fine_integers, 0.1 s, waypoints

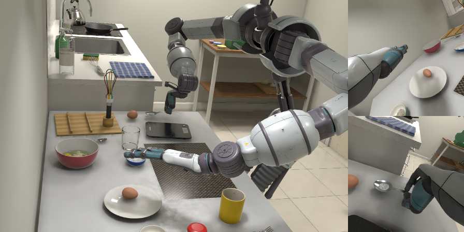R 415 -305 35, 22 -3 -97, -8 -100 1, 0, tips 24 44 133, 28 67 135, 9 55 81. L 614 552 140, 43 -20 -88, -80 37 -48, 35, tips 73 -128 92, 38 -177 119, 6 -190 125. Base. Camera 853 1611 808, -23 -90 -37, -97 20 11
41520,-30452,3454,31001,-1163,3523,0,2396,4402,13331,2788,6656,13541,859,5484,8086,61416,55167,14041,-15116,23685,-6013,3530,7269,-12785,9171,3777,-17741,11912,599,-18970,12550,0,0,0

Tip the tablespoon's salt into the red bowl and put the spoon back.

42513,-27992,5734,31002,-1295,3466,0,2452,4773,13157,2855,6269,13342,856,5487,8119,61422,55189,14018,-15117,23687,-6016,3489,7293,-12773,9178,3766,-17660,11960,578,-18905,12593,3,-11,-2
